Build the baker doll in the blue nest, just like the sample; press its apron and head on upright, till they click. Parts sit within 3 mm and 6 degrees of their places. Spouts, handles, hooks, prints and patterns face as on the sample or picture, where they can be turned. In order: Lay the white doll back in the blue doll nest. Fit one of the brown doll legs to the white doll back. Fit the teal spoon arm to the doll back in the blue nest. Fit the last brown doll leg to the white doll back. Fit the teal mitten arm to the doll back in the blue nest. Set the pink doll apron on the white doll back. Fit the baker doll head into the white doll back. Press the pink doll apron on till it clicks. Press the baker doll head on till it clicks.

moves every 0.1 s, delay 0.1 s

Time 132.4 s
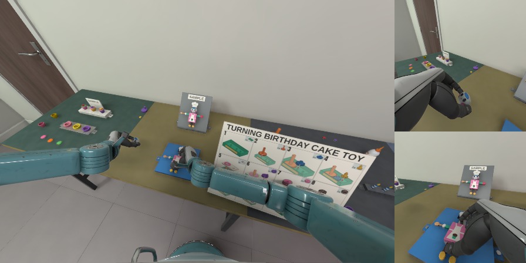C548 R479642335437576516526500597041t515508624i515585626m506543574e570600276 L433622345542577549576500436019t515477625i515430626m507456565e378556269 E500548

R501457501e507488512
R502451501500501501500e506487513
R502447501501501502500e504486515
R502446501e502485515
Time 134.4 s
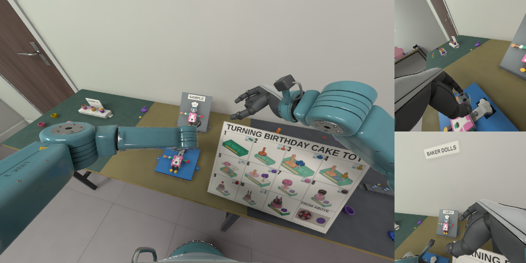C548 R532567334429566525533500594041t515508624i515585626m506543574e617571271 L476634345509597524595499469019t516477625i515431626m507456565e432569300 E500548

R524496498 L506518500497496502500
R512498500 L500512501499498501500
R504499500
R501500500
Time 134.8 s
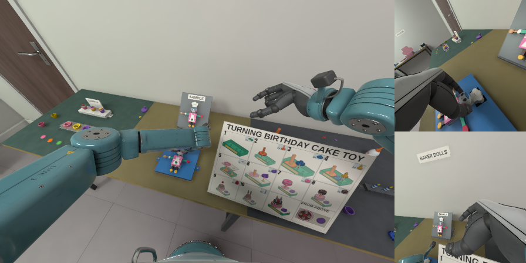C548 R543565333428564526534500594041t515508624i515585626m506543574e626565260 L481641345504598518597500476019t516477625i515431626m507456565e443572299 E500548

Lt499493498
hold
hold
hold
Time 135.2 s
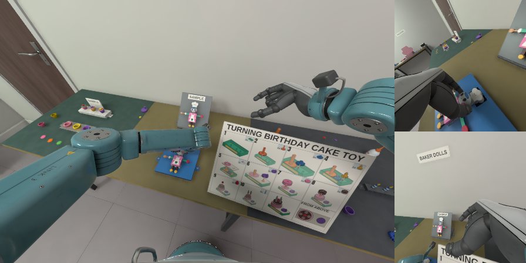C548 R544565333428564526534500594041t515508624i515585626m506543574e626565260 L481641345504598518597500475019t515477624i515431626m507456565e443572299 E500548

L499501500499503500500
L498503500498506500500
L498505500499505500500
L499506500
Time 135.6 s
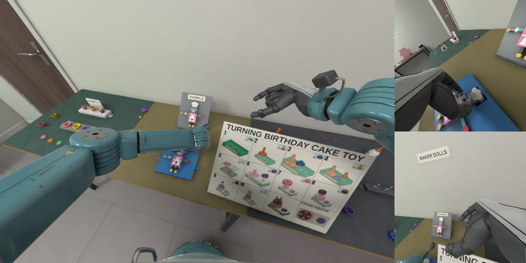C548 R544565333428564526534500594041t515508624i515585626m506543574e626565260 L480642345505599516596500471019t515477624i515431626m507456565e441572299 E500548

L500506500
L500505500
L500504500
hold
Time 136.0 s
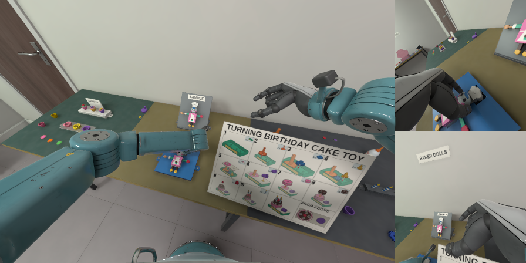C548 R544565333428564526534500594041t515508624i515585626m506543574e626565260 L480644345505599516595500470019t515477624i515431626m507456565e441573298 E500548

L500501500
hold
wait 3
Lt500497500i500504499
Lt500499500i500501500
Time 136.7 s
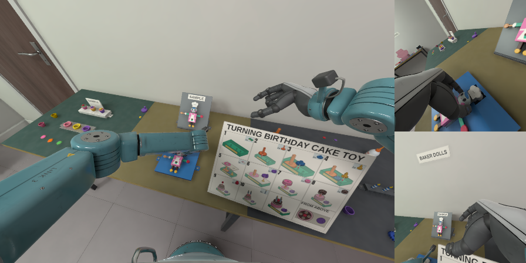C548 R544565333428564526534500594041t515508624i515585626m506543574e626565260 L480645345505599516595500470019t515477624i515430626m507456565e442574298 E500548

Lt500501500i500499500
Lt500501500i500498500
Lt500502500i500498500
Lt500503500i500497500
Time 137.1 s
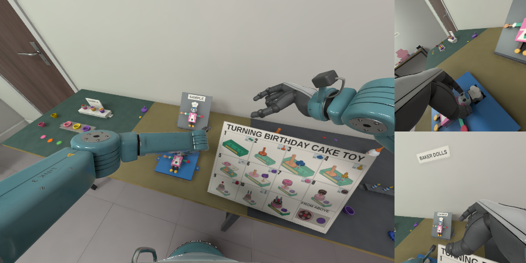C548 R544565333428564526534500594041t515508624i515585626m506543574e626565260 L480645345505599516595500470021t515479624i515429626m507456565e442574298 E500548

Lt500505500i500494500m500501504
Lm500500506
Lm500501507
Lm500500505
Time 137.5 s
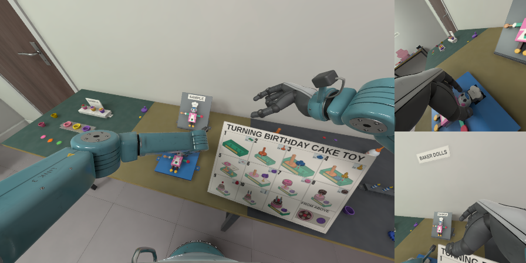C548 R544565333428564526534500594041t515508624i515585626m506543574e626565260 L480645345505599516595500470028t515483624i515423626m507456569e442574298 E500548

Lm499500504
hold
hold
L500489500
L500478500e495487505
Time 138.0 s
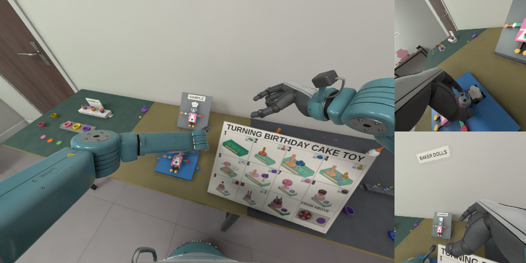C548 R544565333428564526534500594041t515508624i515585626m506543574e626565260 L480645345505599516595500470029t515484624i515422626m506456574e442574298 E500548

L499474500e494485506
L500478500
L500487500
hold
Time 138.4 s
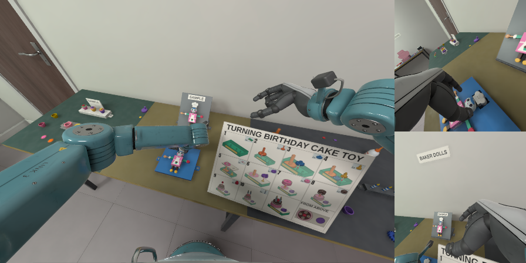C548 R544566333428564526534500594041t515508624i515585626m506543574e626565260 L480636345505598517595500470029t515484624i515422626m506456574e439569300 E500548

hold
hold
Lt505498500i500497500m500500501
Lt530483498i501485499m500498517
Lt550461486i504457489m498473545
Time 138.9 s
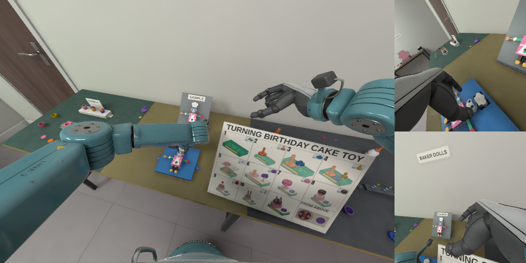C548 R544566333428564526534500594041t515508624i515585626m506543574e626565260 L480635345505599516595500470029t518483624i515421626m506457575e439569300 E500548

Lt548441469i508445478m498421545
Lt520433456i509456477m499400515
Lt490445460i508478485m501416482
Lt486470478i505492492
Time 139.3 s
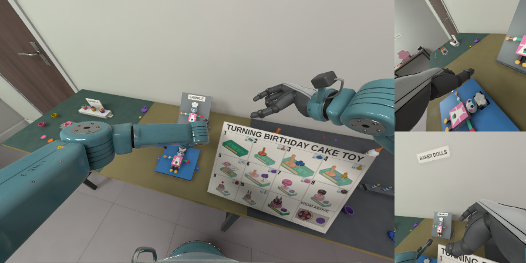C548 R544565333428564526534500594041t515508624i515585626m506543574e626565260 L480635345505599516595500470034t573418589i523365605m504371621e439569300 E500548

Lt492491495i501501501m500488489
Lt499507506i494522517m499519513
Lt493521512i490555527m499569521
Lt482534511i493580520m501600490
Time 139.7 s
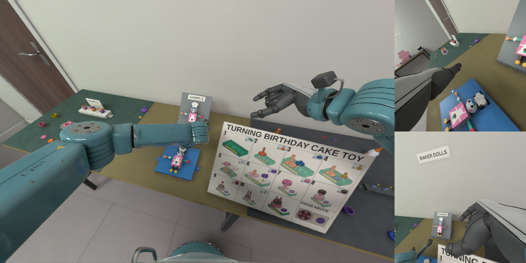C548 R544565333428564526534500594041t515508624i515585626m506543574e626565260 L480635345505599516595500470022t559403581i522372612m504360613e439569300 E500548

Lt470543501i498569506m502582459
Lt471538495i500541497m502541451
Lt479525492i501515497
Lt491511496i500504499m501502491
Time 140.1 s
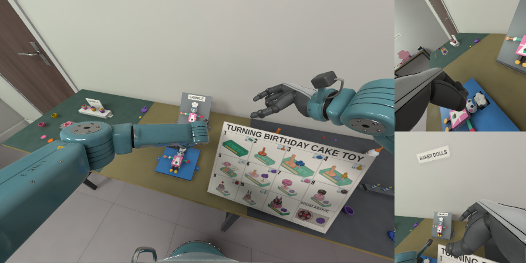C548 R544565333428564526534500594041t515508624i515585626m506543574e626565260 L480635345505599516595500470000t529448585i517449626m505455579e439569300 E500548

Lt495503496m501501498
L500500499500502500500t499501498i500502499
L499501497501505500500t499501498
L498502494503509500500t499501499
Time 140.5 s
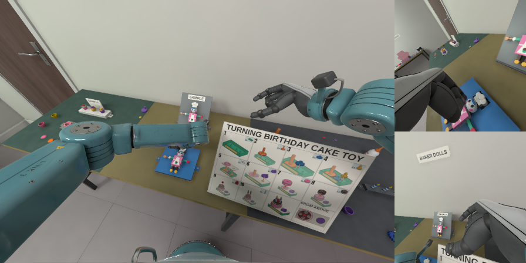C548 R544566333428564526534500594041t515508624i515585626m506543574e626565260 L480635345506598516595500468000t522455581i517452625m507457575e438569300 E500548

L497502491504512500500i500501500
L496501489505514499500i499500500
L496501488505516499500i500501500
L496502488505517499500i500501500e476495498
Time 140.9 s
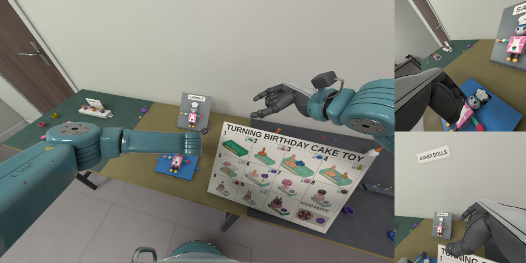C548 R544565333428564526534500594041t515508624i515585626m506543574e626565260 L479635341510597521587502451000t521456580i517453624m507457575e431569300 E500548

L496503488505517498500i500499500e477495498
L496505490505516497500e478497496
L497508492504515498500
L498508496503513498500
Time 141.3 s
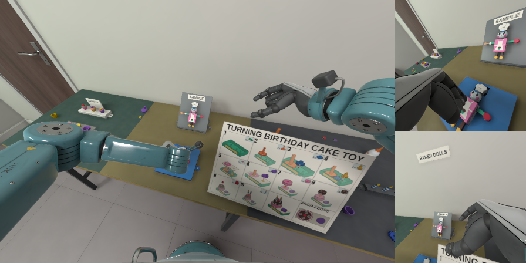C548 R544565333428564526534500594041t515508624i515585626m506543574e626565260 L478637336518595525573504432000t521456580i518455624m507457575e422567298 E500548

L499507498502510498500i500498501
L500504499502506499500
hold
hold
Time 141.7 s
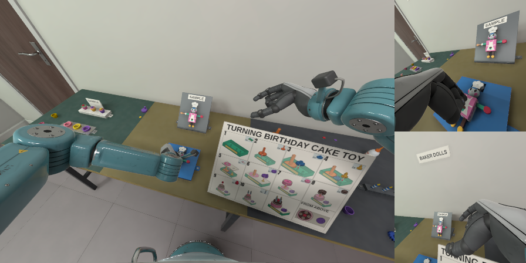C548 R544565333428564526534500594041t515508624i515585626m506543574e626565260 L478639336523594526564506423000t521456580i518453624m507457575e417567297 E500548

Li499499500
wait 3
Li500498501
hold
hold
L500501500
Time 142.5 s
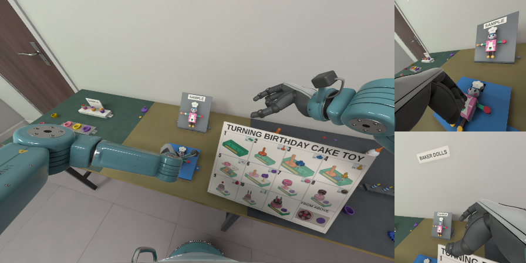C548 R544565333428564526534500594041t515508624i515585626m506543574e626565260 L478639336523594526564506423000t521456580i518453624m507457575e417567297 E500548

L499504500
L499506500
L499506500
L500505501
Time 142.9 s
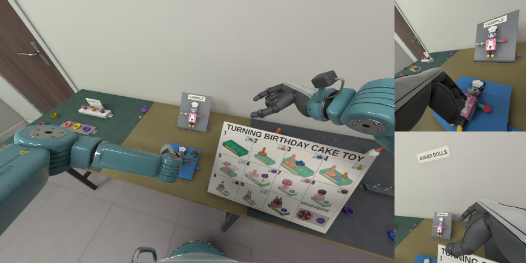C548 R544565333428564526534500594041t515508624i515585626m506543574e626565260 L477641336523594526564506423000t521456580i518453624m507457575e417568296 E500548

L500505501
L500505500
L500506499
L500508499499500500500i499499500
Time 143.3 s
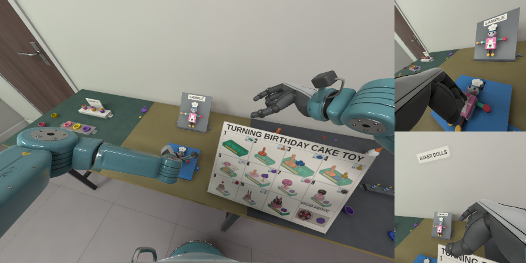C548 R544565333428564526534500594041t515508624i515585626m506543574e626565260 L477642336523594526564506423000t521456580i518453624m507457575e417569296 E500548

L500509499
L500511499
L500513498
L501515497i499497501e504504500
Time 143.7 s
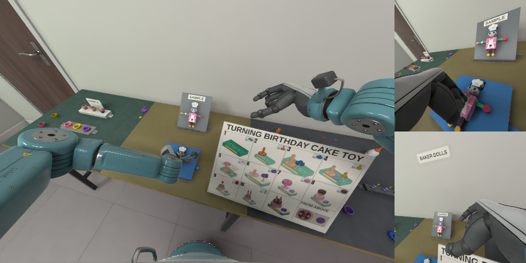C548 R544565333428564526534500594041t515508624i515585626m506543574e626565261 L477643337523594527564506424000t521457580i518456623m507457575e417570296 E500548

L501517497
L501520497i499495502
L501522497
L501501501499500500500
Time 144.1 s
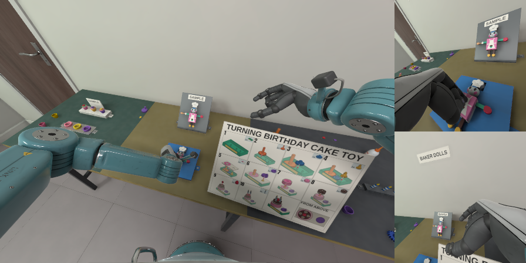C548 R544565333428564526534499594041t515508624i515585626m506543574e626565261 L477643338523593528564507424000t521457581i518457623m507457575e418569297 E500548

Li498492503
Li498491503
Li498491503
hold
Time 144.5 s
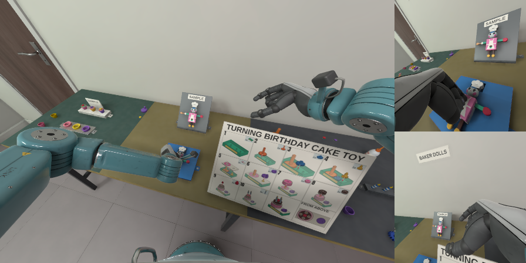C548 R544565333428564526534500594041t515508624i515585626m506543574e626565260 L477642337523593527564507424000t521456580i517454624m507457575e417569296 E500548

R500501501
L498501501
L499495503i498492502
L501492508
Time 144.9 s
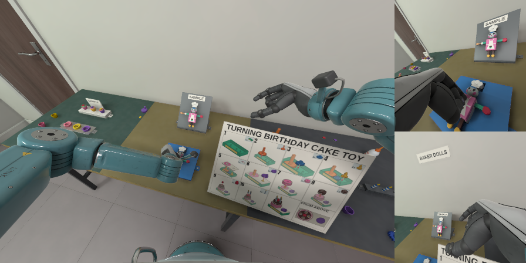C548 R544565333428564526534500594041t515508624i515585626m506543574e626565260 L477642337523593527564506424000t521456580i517449625m507457575e417569296 E500548

L504495516i500502500e506493504
L505499520e509495505
L505501518e509498504
L504502513i501505499
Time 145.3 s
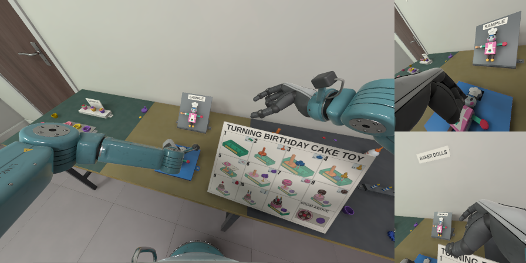C548 R544565333428564526534500594041t515508624i515585626m506543574e626565260 L479640344523594527564506424000t521456580i516448626m507457575e419567297 E500548

hold
hold
hold
hold
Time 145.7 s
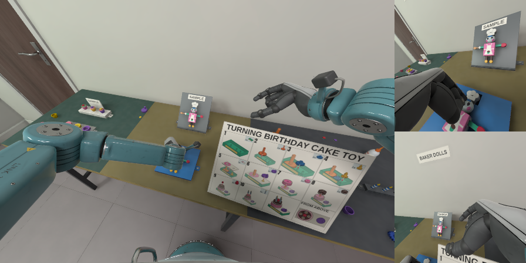C548 R544565333428564526534500594041t515508624i515585626m506543574e626565260 L479640346523593527564506424000t521456580i518453624m507457575e421567298 E500548

hold
L500502498
L501504497499500500500
L501505497
L501505498
L501506499
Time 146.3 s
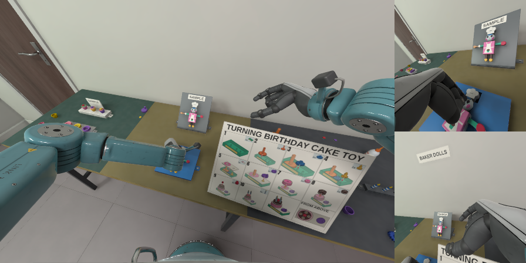C548 R544565333428564526534500594041t515508624i515585626m506543574e626565260 L480642345523594526564506424000t521456580i518453624m507457575e421568298 E500548

L501507499499501500500
L501509499i499498501
L500511499
L501513499i499497501
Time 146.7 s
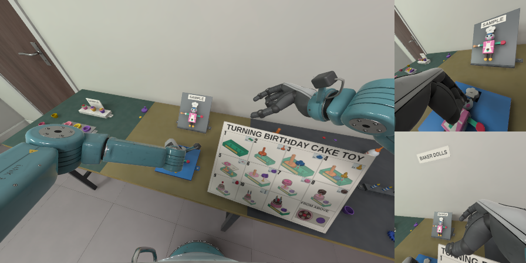C548 R544565333428564526534500594041t515508624i515585626m506543574e626565260 L480642346523594527564506423000t521456580i518454624m507457575e421569298 E500548

L501515498i499496501
L502517497
L502520497
L502521497i498491503
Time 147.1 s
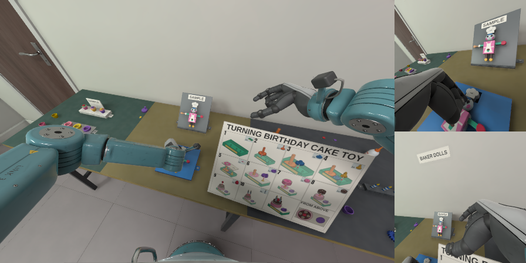C548 R544565333428564526534499594041t515508624i515585626m506543574e626565261 L479643346523593528564507424000t521457580i518457623m507457575e421569298 E500548

L500501502500500500500i498490503
Li498489504
Li499493502
Li499496501
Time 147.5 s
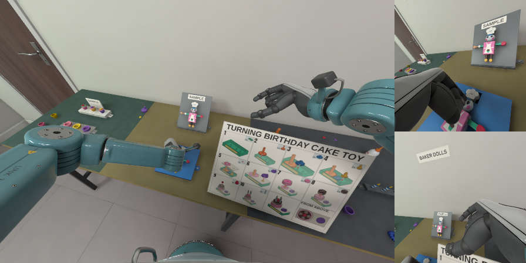C548 R544566333428564526534500594041t515508624i515585626m506543574e626565260 L479642346523593528564507424000t521456580i517451625m507457575e421569297 E500548

Li499497501
hold
L500500500
L500494499
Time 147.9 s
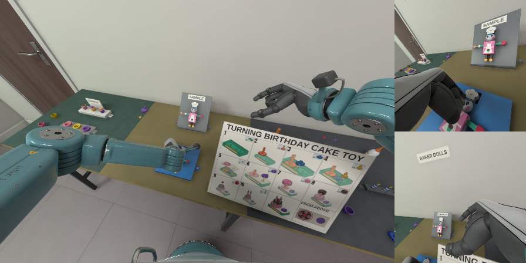C548 R544565333428564526534500594041t515508624i515585626m506543574e626565260 L479643346523593528564507424000t521456580i516447626m507457575e421569297 E500548

L500488500i500501500
L500490500i501505499
Li501505498
hold
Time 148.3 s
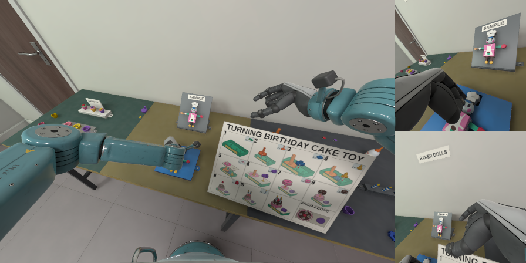C548 R544565333428564526534500594041t515508624i515585626m506543574e626565260 L479640346523593528564507424000t521456580i516448626m507457575e420568297 E500548

Li500501500
L500499501
L497491500e495491502
L491482499501501498500
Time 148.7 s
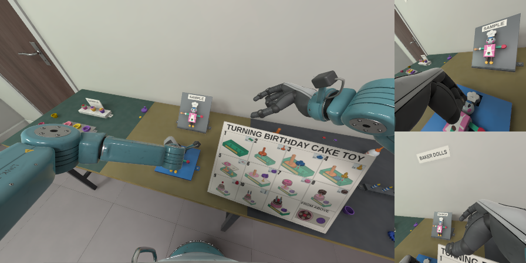C548 R544565333428564526534500594041t515508624i515585626m506543574e626565260 L479639346523593528564507424000t521456580i517453624m507457575e420568297 E500548

L477479496503503494500
L463480493506505490500
L454481491507506487500e437485468
L450482491508506485500e436483459
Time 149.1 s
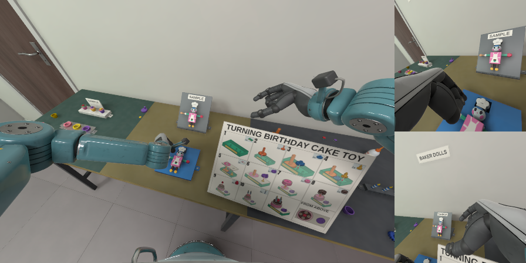C548 R544565333428564526534500594041t515508624i515585626m506543574e626565260 L470631345531590531562506421000t521456580i517452624m507457575e406563293 E500548

L450482491508506485500
L450483490507506485500
L453483491506506486500
L457485492506505487500
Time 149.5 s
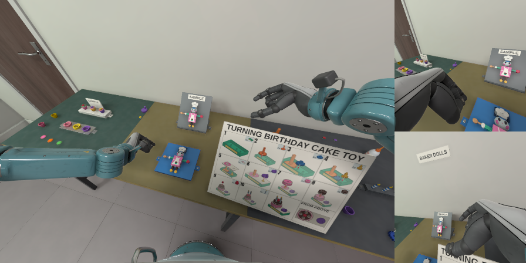C548 R544565333428564526534500594041t515508624i515585626m506543574e626565260 L451623341552577537555502417000t521456580i517452624m507457575e381556273 E500548

L467489494505504490500
L476493495503503493500
L487496498501501496500
hold
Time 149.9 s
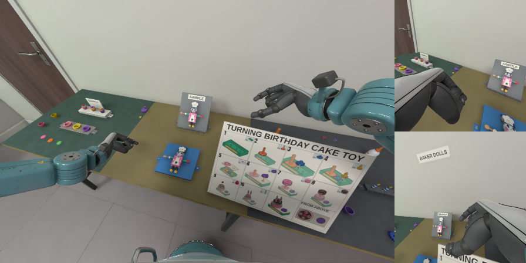C548 R544565333428564526534500594041t515508624i515585626m506543574e626565260 L437617338565565538550500414000t521456580i517452624m507457575e371553256 E500548

hold
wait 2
Li500499500
Lt500500508i499491503m499500504
Lt498507528i499472505m499499520
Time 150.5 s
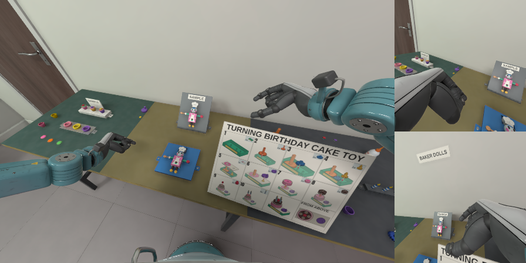C548 R544565333428564526534500594041t515508624i515585626m506543574e626565260 L435617338566564538550500414000t521456580i517452624m507457575e370552255 E500548

Lt496530542i500456502m498471543
Lt494553534i504458499m498445545
Lt496549516i505468495m499447528
Lt498528502i504483496m500462508
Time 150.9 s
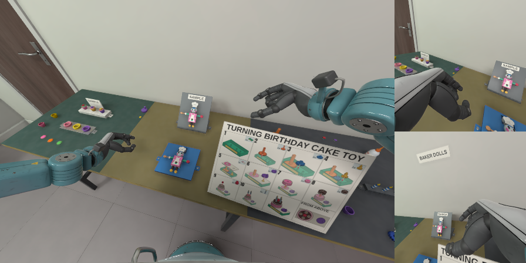C548 R544565333428564526534500594041t515508624i515585626m506543574e626565260 L435617338566564538550500414044t517481622i517412628m504434618e370552255 E500548

Lt500511498m500482500
Lt500504499
hold
hold
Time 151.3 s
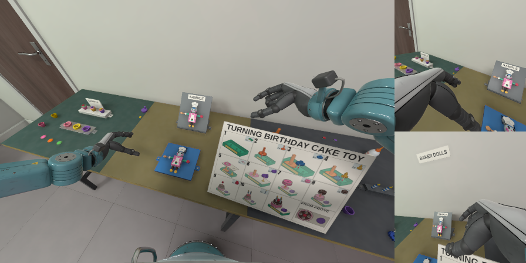C548 R544565333428564526534500594041t515508624i515585626m506543574e626565260 L435617338566564538550500414096t515511623i521398625m504395626e370552255 E500548

hold
hold
hold
hold
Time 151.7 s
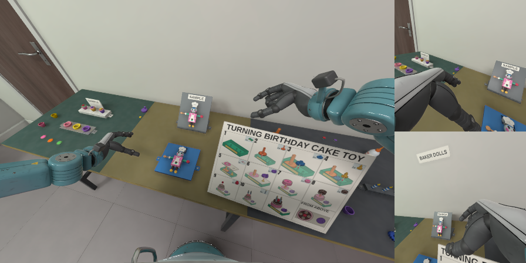C548 R544565333428564526534500594041t515508624i515585626m506543574e626565260 L435617338566564538550500414096t515512623i521398625m504394626e370552255 E500548

hold
hold
hold
hold
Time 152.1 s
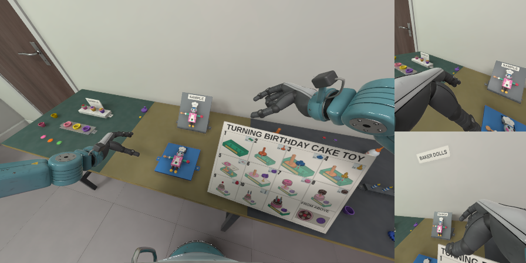C548 R544565333428564526534500594041t515508624i515585626m506543574e626565260 L435617338566564538550500414096t515512623i521398625m504394626e370552255 E500548

done
